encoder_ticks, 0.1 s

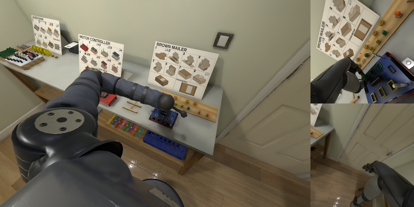R joints -8 65 54 127 79 -105 16, 357 -452 331, 0 0 -100, 100 0 0, 96, tips 15 -12 123, 21 106 124, 4 106 125, -13 107 122, -28 104 102. L joints 60 54 -88 119 24 -93 76, 474 293 60, -9 37 -93, -97 -24 0, 2, tips 15 -35 124, 16 -59 124, 7 -45 62, -10 -43 56, -22 -42 51. Torso joints 735. Base. Head 38 50. Camera 110 47 622, 50 40 -77, 62 -78 0
1955,2782,2660,3491,2947,854,2228,96,15,-12,123,21,106,124,4,106,125,-13,107,122,-28,104,102,2733,2667,1045,3403,2316,985,2914,2,15,-35,124,16,-59,124,7,-45,62,-10,-43,56,-22,-42,51,735,0,0,2048,2485,2622

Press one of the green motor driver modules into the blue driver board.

1955,2782,2661,3491,2947,853,2228,96,15,-12,123,21,106,124,4,106,125,-13,107,122,-28,104,102,2735,2668,1047,3406,2318,983,2913,0,16,-45,121,17,-50,121,7,-45,62,-10,-43,56,-21,-42,51,735,0,0,2048,2483,2622
